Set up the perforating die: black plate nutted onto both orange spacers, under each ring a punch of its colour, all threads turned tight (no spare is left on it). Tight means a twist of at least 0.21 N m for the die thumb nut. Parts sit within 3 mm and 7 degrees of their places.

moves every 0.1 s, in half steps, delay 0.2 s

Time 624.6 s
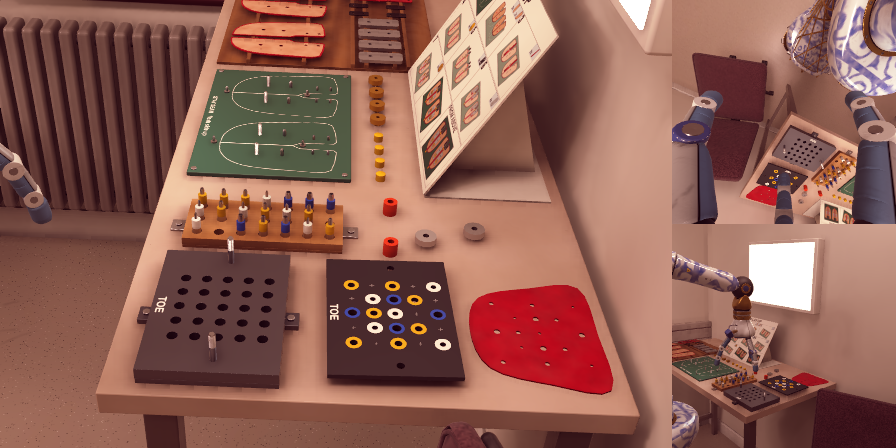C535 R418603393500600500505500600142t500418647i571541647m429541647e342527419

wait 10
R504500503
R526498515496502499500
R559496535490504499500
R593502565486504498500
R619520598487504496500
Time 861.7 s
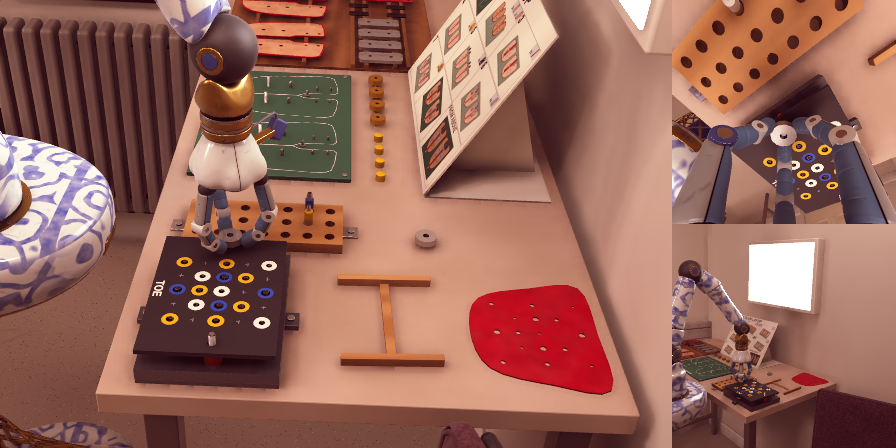C535 R471654464500600500530500405023t500480647i517509646m483510646e418532480

R498500500500604500500
R498500500500604500500
R498500500500604500500
R498500500500604502500
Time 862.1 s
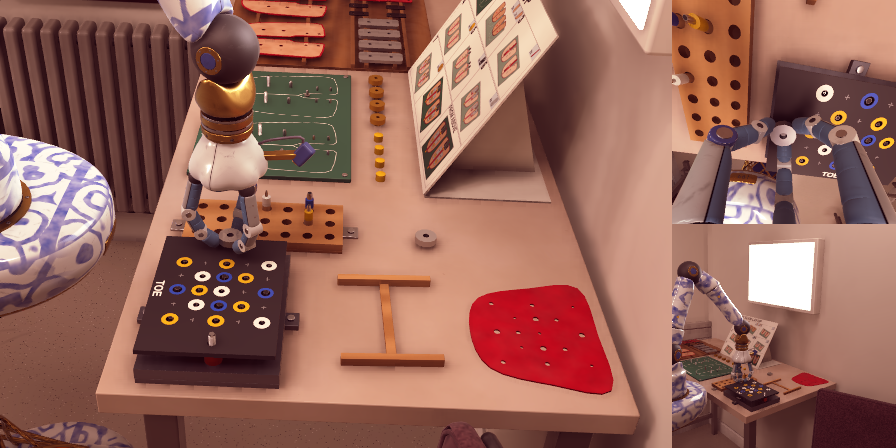C535 R471654464500600500455500411023t500480647i517509646m483510646e419533484

R498500500500604502500
R498500500498598500500
R498500500498560500500
R500500500500522500500
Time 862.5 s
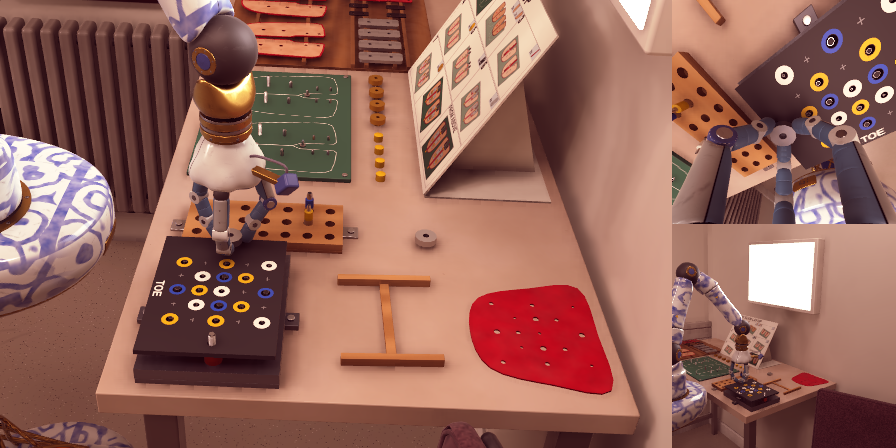C535 R471654464500600501405500467023t500480647i517509646m483510646e419534490

hold
hold
R500500500500492502500t500509496i491496496m509493495
R500500500500484502500t500503499i497499499m503497499
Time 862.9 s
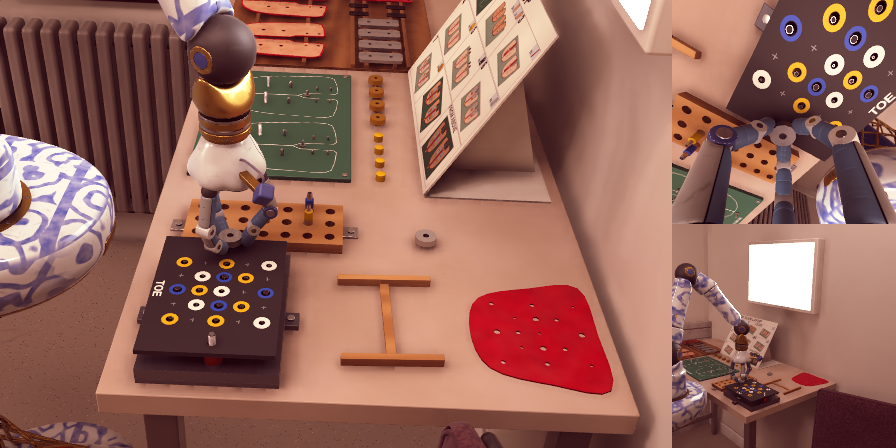C535 R471654464500600500400501494023t500480647i516509646m483510646e419535492

R500500500500464500500t500499500i501500500m500501500
R498498502500442498500t500498500m499501500
R498500502500416500500t500498500i502500500
R500500500500396500500t500498500i502500500m498501500
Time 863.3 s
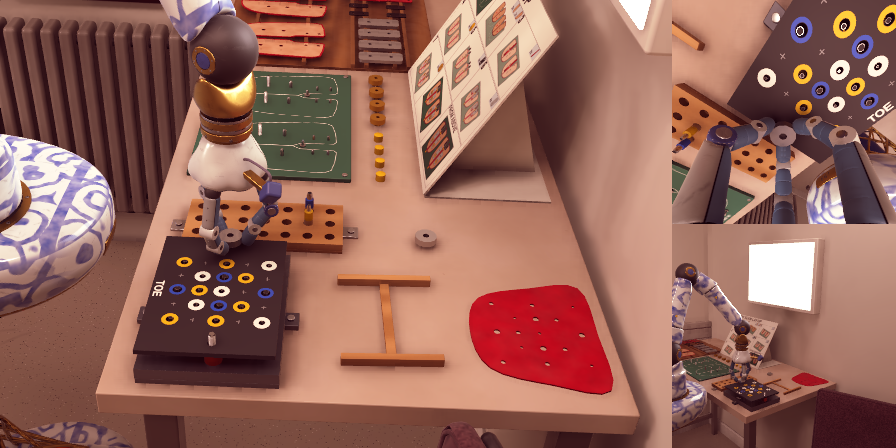C535 R471654464500600500402500481025t500479647i517511646m481510647e420535491

R500500500500386500500t500497500i503501500m497502500
R500498500500384498500m497502500
R500498500500384498500
R500500498500386500500
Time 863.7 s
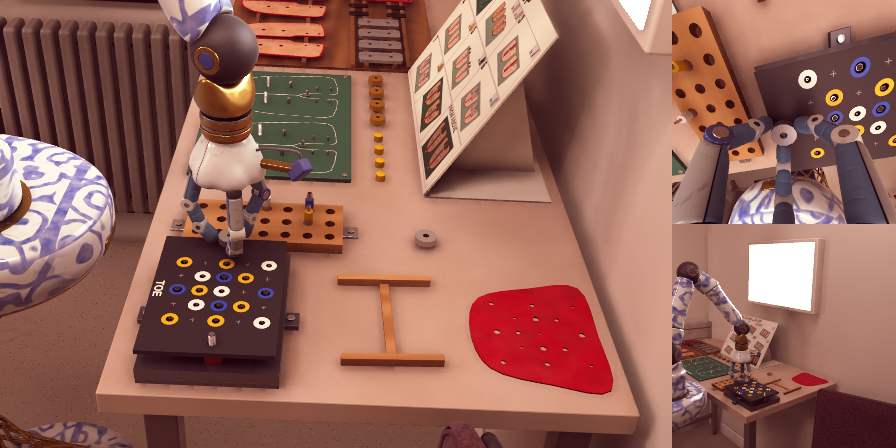C535 R471655464500600500439500421030t500476647i519511646m480511647e419533485

R500500500500384500500i501501500
R500498500502384500500
R500498500502384500500
R500500500500384500500i501500500
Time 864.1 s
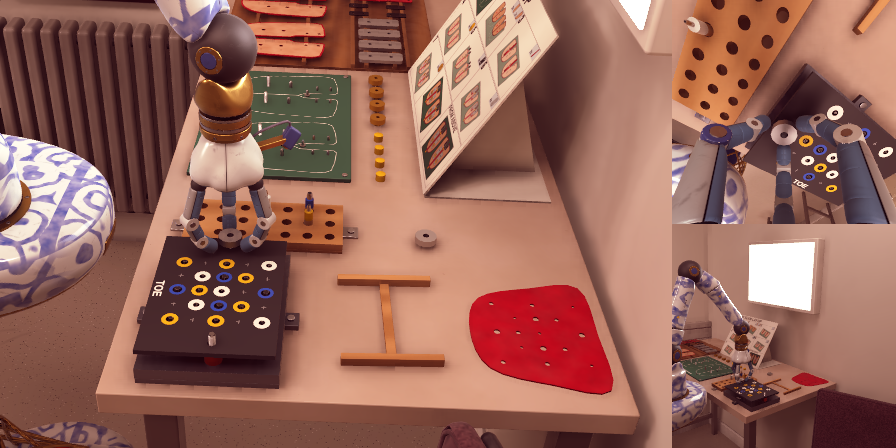C535 R471655464500600499521499402035t500474647i521512646m478512647e418532480

R500500500500384500500
R500500500500384500500
R500500498500384500500
R500500500500386500500
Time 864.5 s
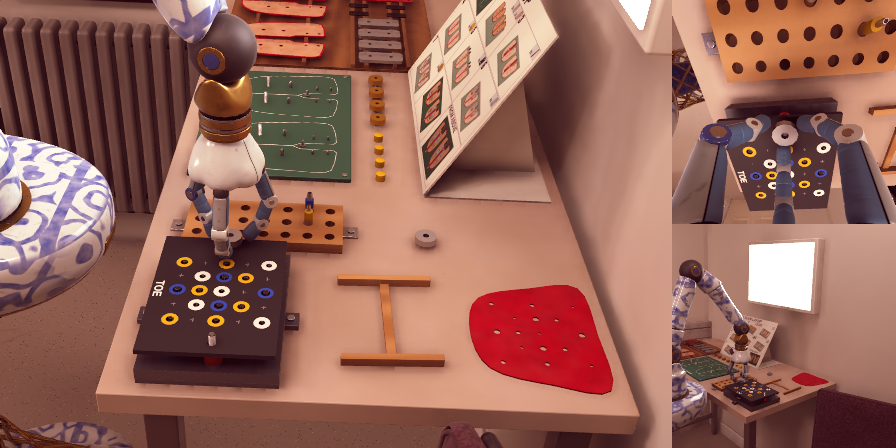C535 R471654464500600500588500452035t500474647i522513646m478512647e417531476

R500498500500384500500
R500498500500384500500
R500500500500384500500
R500500500500384500500
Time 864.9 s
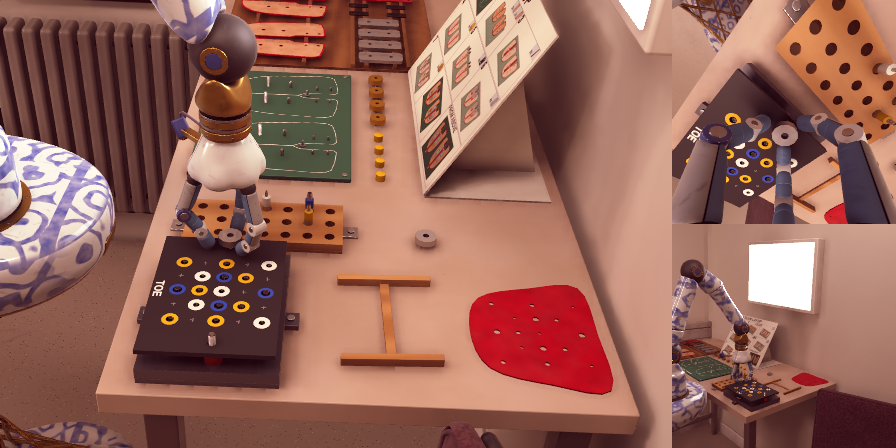C535 R471654464500600500593500536036t500474647i522513646m478512647e417531473

R500500500500386500500
R500500500500384500500
R500500500500384500500e499500494
R500498500500384500500
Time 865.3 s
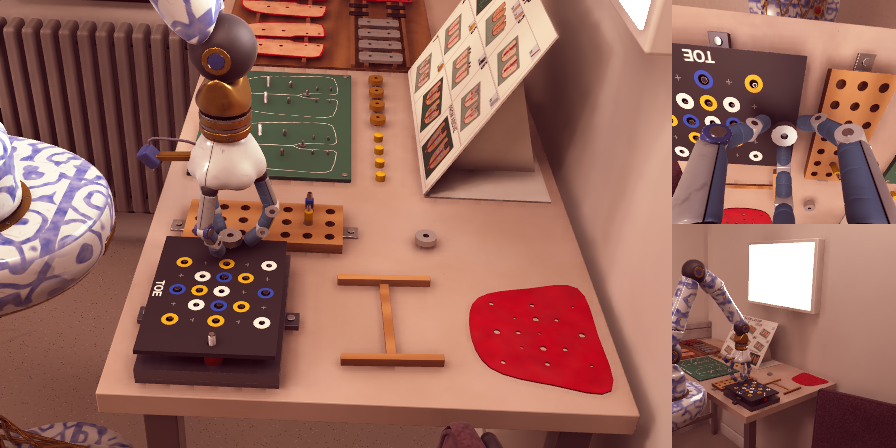C535 R471654464500600500534500594036t500474647i522513646m478512647e416531470

R500498500500384500500
R500500498500384500500
R500500500500384500500
R500500500502392500500
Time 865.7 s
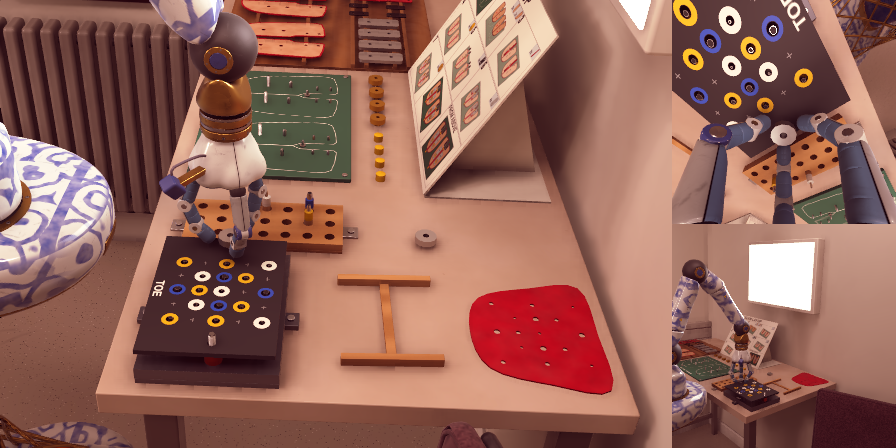C535 R471654464500600500451500587036t500474647i522513646m478512647e416531468

R500500500502432500500
hold
hold
hold
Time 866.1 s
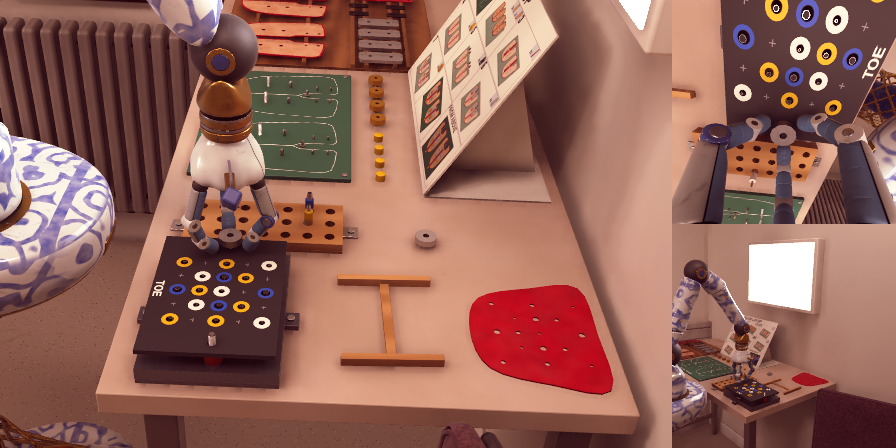C535 R471654464500600500406500533036t500474647i522513646m478512647e416531465

R498500500500504500500t500504499i498499500m502499500
R498500500500510500500t500506499i496498500m504498500
R500500500500522500500m504498500
R500500500500534500500t500502500i496498500m504498500
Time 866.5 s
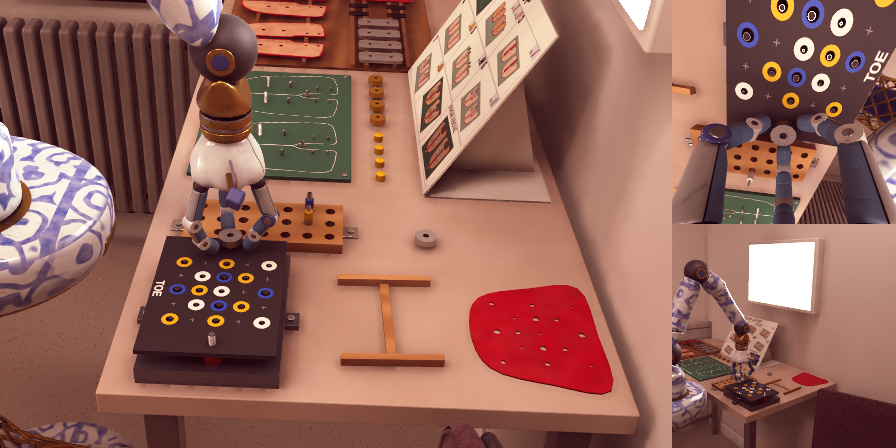C535 R471654464500600500405500533035t500475647i522513646m478512647e416531465

R500500500498556500500t500499500i496498500m504498500
R500498500498576500500i496498500m501500500
R500498500500590500500t500501500i499500500m501499500
R500500498500598500500t500505498i495497497m505495497
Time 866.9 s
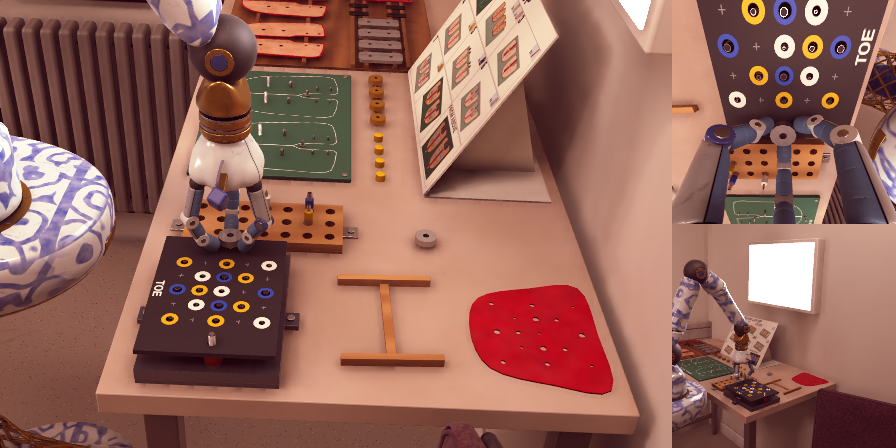C535 R471655464500600500417500556027t500478647i518510647m482511647e416531466

R502500498500604500500t500510497i490495495m511491494
R500500498500604500500t500512495i487493493m515489492
R500500498500604500500
R500500498500604500500t500509496i488492494
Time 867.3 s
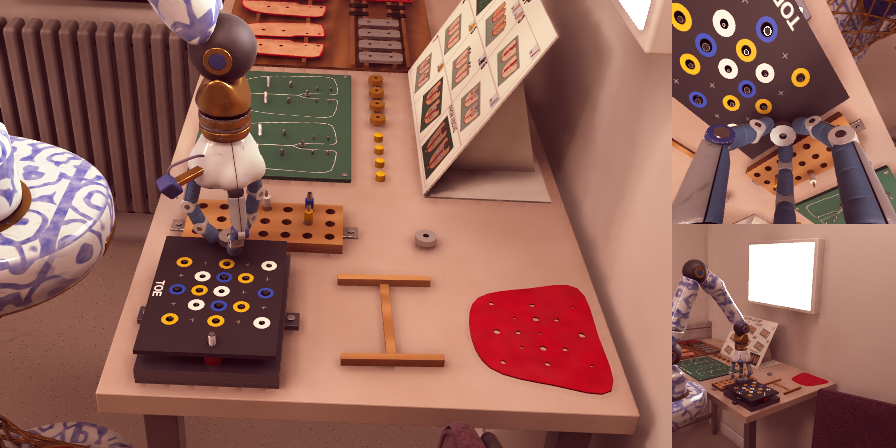C535 R471654465500600500474500597025t500479646i516510646m483512647e416531468

R500498498500604500500
R500498498500604502500
R500500498500604502500
R500500498500604500500
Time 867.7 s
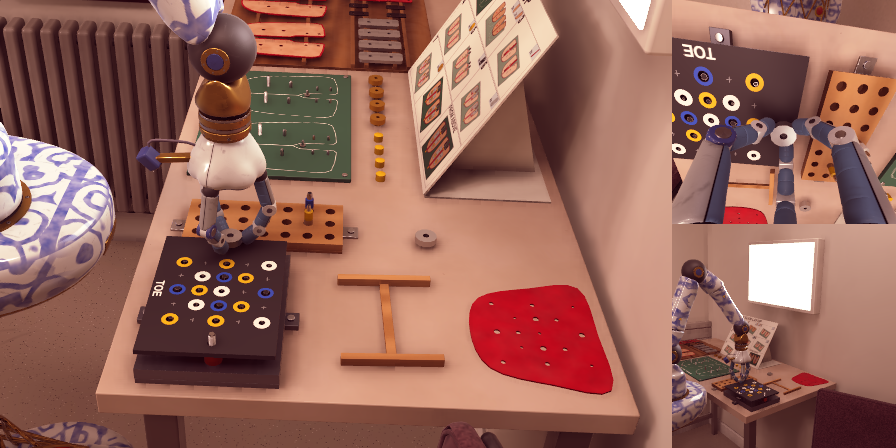C535 R471655465500600500549500587024t500480646i516510646m484513647e416531471

R498498498500604500500
R498500498500604500500
R498500498500604502500
R498500498500604502500e503502522
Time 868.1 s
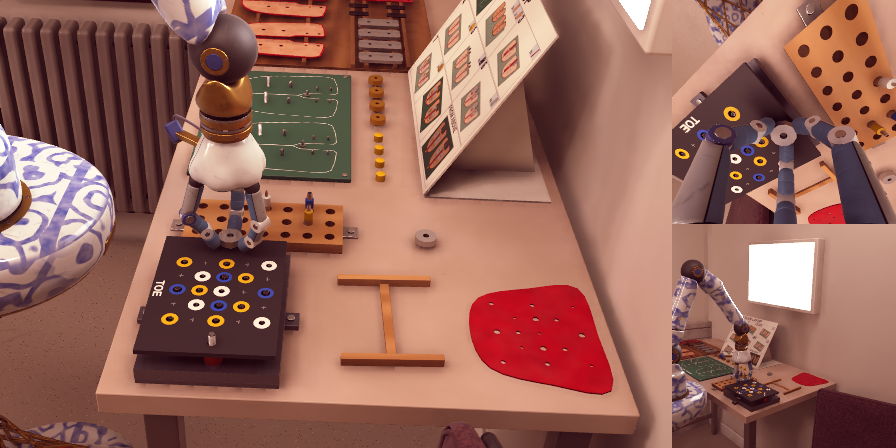C535 R471655465500600500596500528024t500480646i517509646m484513647e417531473

R498500498500604500500i486494493m512488493
R498500500500604500500
R498500498500604502500
R498500498500604502500
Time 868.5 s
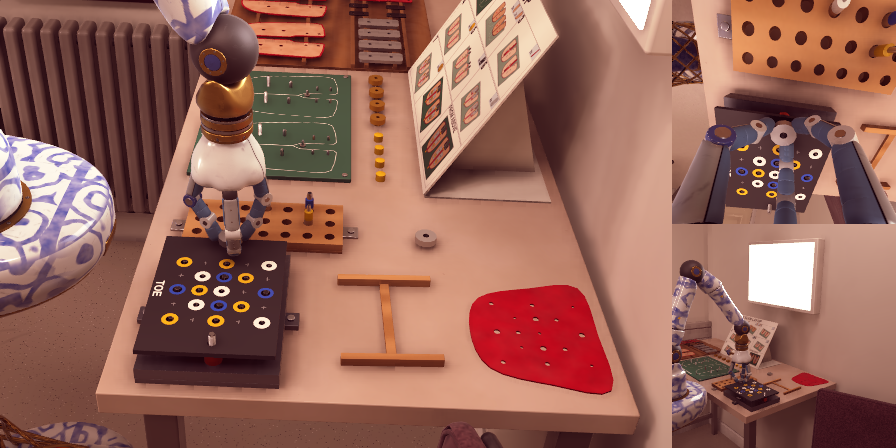C535 R471655464500600500588500453024t500480646i517509646m485513646e417532477

R496500501498604500500
R496500501498604500500
R498500500500604500500
R498500500500606500500
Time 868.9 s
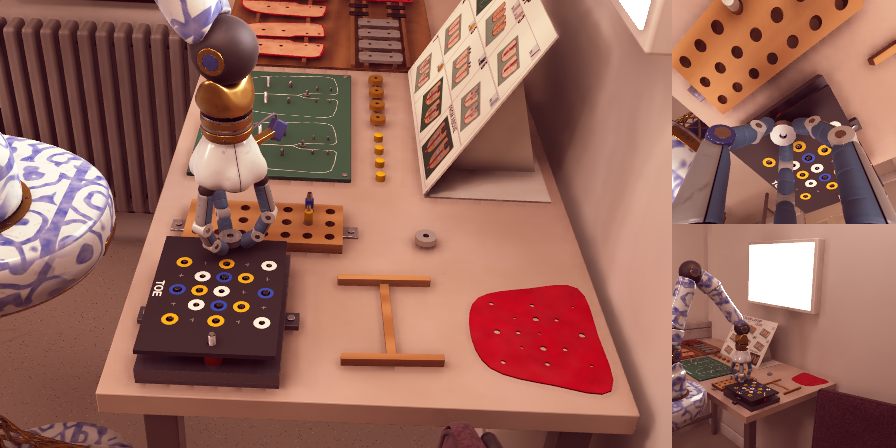C535 R471655464500600500530500405023t500479646i516509646m485512646e418532480

R498500500500604502500
R498500500500604502500
R498500500500604500500
R498500502500604500500
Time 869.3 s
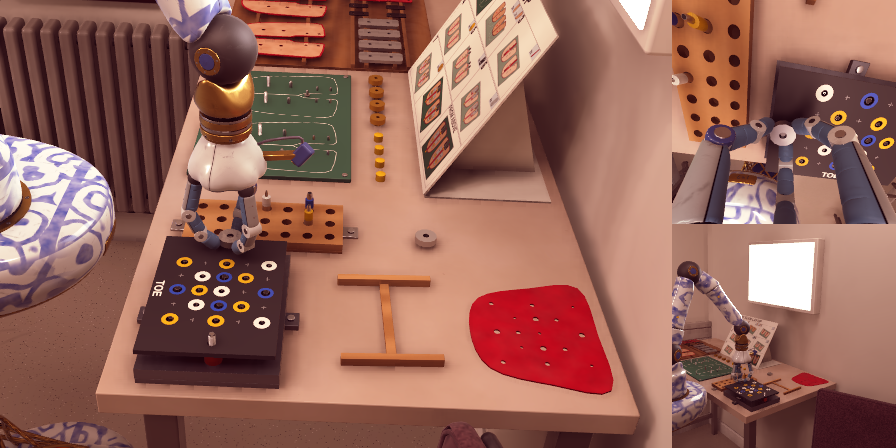C535 R471655464500600500455500411023t500479646i516509646m484512646e418533484

R498500502500604500500t500511496i488494494m512490493
R500500500500596500500
R500500500500560500500e506510528
R500500500500522502500
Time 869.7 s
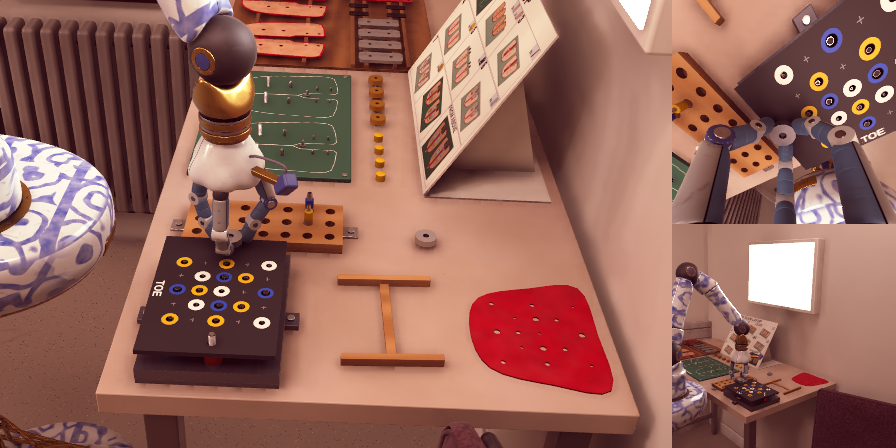C535 R471655464500600500405500468023t500479646i516509646m484512646e419534490

Rt500509496i491495495m510491494
Rt500507497i493496497m508493496
Rt500506498i494497498m506494497
R500500500498494500500t500502499i498499499m502498499
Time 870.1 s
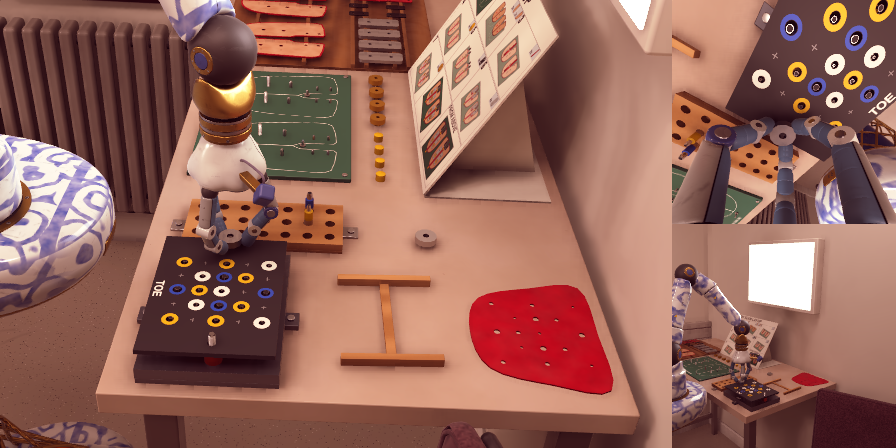C535 R471655464500600500400500494023t500479646i516509646m484512647e420535493

R500500500498486500500t500499500i500500499m500500499
R500500502500464500500t500499500i501500500m500501500
R500500500502442500500t500498500i502501500m499501500
R500500500500416500500t500498500i502500500m498502500
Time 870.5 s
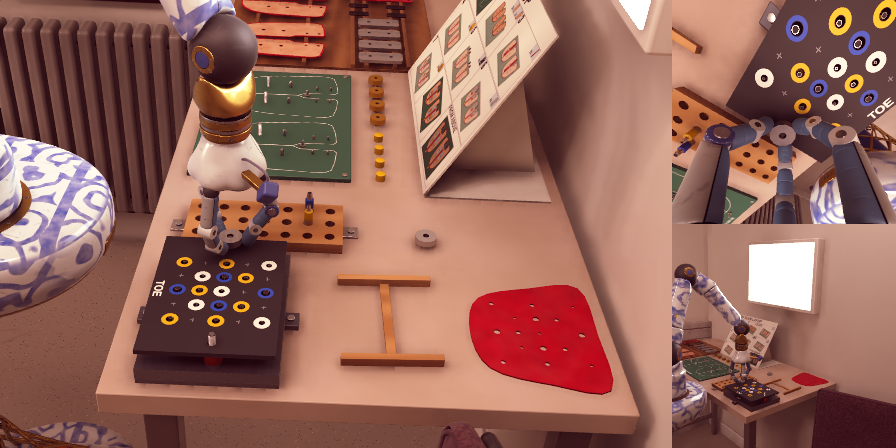C535 R471655464500600500401500486026t500478647i517510646m483512647e420535493

R500500500500394498500t500497500i503501500m497502500
R500498500500386498500i503501500
R500498498500386500500t500499500m498501500
R500500500500384500500i502501500m498500500
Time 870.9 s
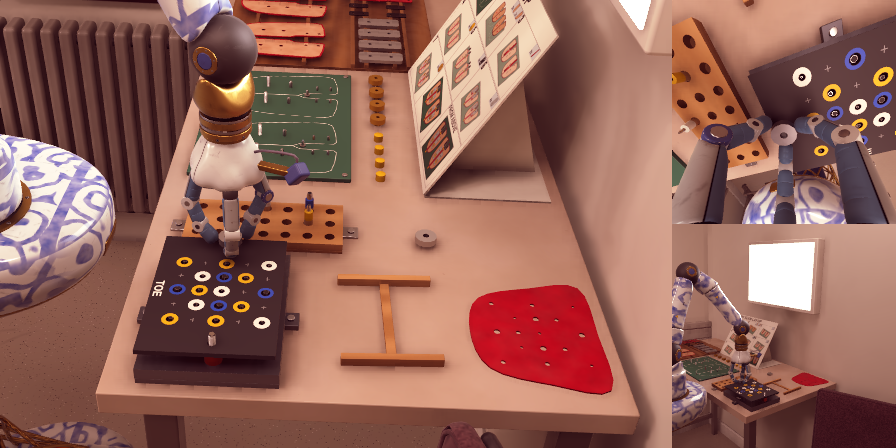C535 R471655464500600500431500427031t500475647i519512646m481514647e419534488

R500500500502384500500m498499500
R500498500502384500500m498499500
R500498500500384500500i501500500
R500500500500384500500
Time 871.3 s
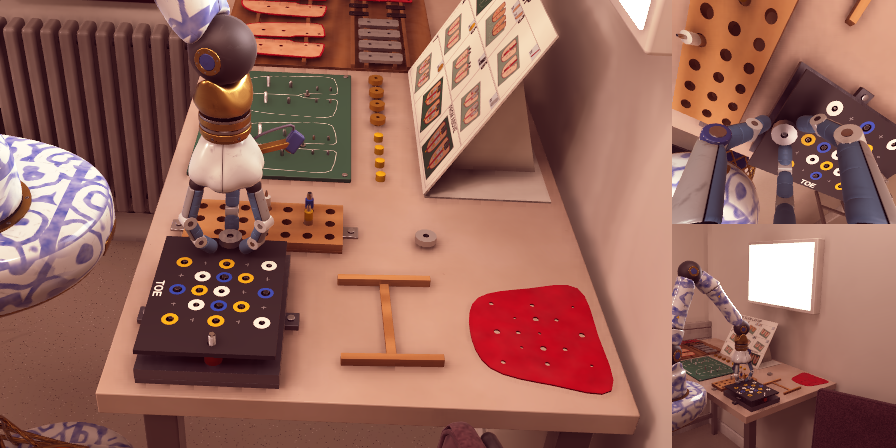C535 R471655464500600500510500400035t500474647i521513646m479514647e418532482

R500500500500384500500
R500500500500384500500
R500500500500386500500
R500498500500384500500
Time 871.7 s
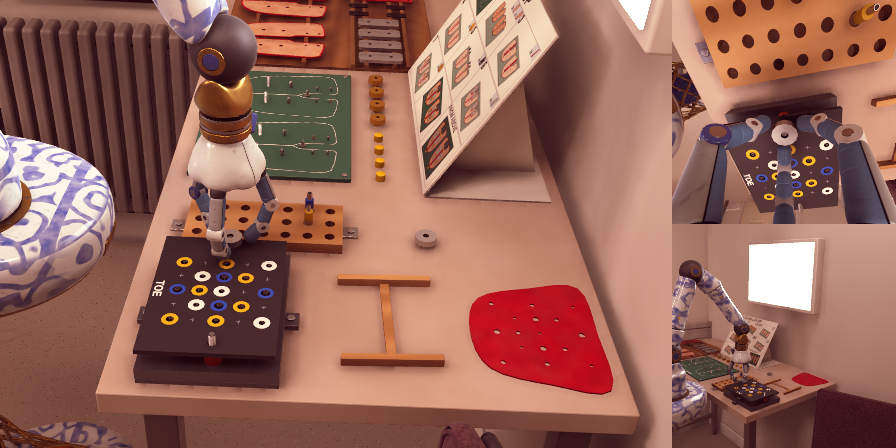C535 R471655464500600500582500443035t500474647i522513646m478513647e417532478

R500498500500384500500
R500500500500384500500
R500500500500384500500
R500500498500386500500
